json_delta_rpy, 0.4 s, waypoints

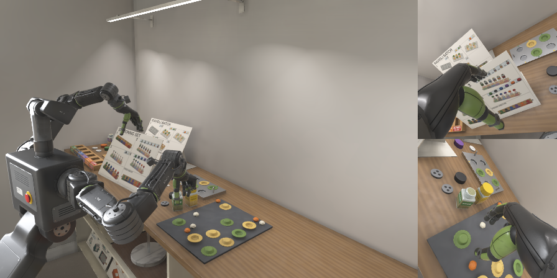R 342 -418 123, 1 -1 -100, 96 29 1, 62, tips 15 8 125, 24 85 125, 6 85 125, -9 40 66, -21 40 59. L 426 -12 317, 0 0 -100, -100 0 0, 96, tips 15 12 123, 21 -106 124, 4 -106 125, -13 -107 122, -28 -104 102. Base. Camera -457 -1135 645, 78 58 -25, 60 -80 3

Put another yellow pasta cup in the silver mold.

{"right": {"position": {"x": -61.5, "y": -115.9, "z": -65.0}, "rotation": {"roll": 0.2, "pitch": 0.4, "yaw": -3.1}, "thumb": {"thumb_x": 0.0, "thumb_y": 0.1, "thumb_z": 0.0}, "index": {"index_x": 0.0, "index_y": -0.3, "index_z": 0.0}, "middle": {"middle_x": 0.0, "middle_y": 0.1, "middle_z": 0.0}, "ring": {"ring_x": 0.0, "ring_y": 0.0, "ring_z": 0.1}, "little": {"little_x": 0.2, "little_y": 0.0, "little_z": -0.5}}, "left": {"position": {"x": -0.6, "y": -0.1, "z": 0.3}}, "base": {"forward": -0.1, "left": 0.2, "turn_left": 0.0}}
